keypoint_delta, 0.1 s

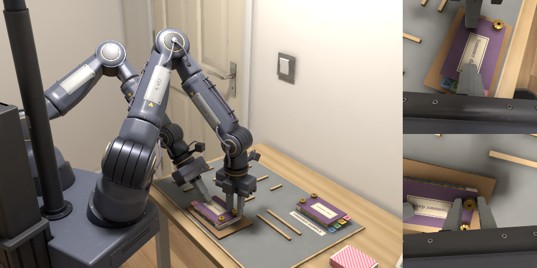R 86 749 1035, 0 100 0, 79 0 -62, 24. L 4 751 1099, 50 76 -42, -64 0 -77, 0. Base. Camera 805, -1 44 90, 100 2 0

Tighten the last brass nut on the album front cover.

R500500500490499479508500520 L499504500496502497502502504 B500500500
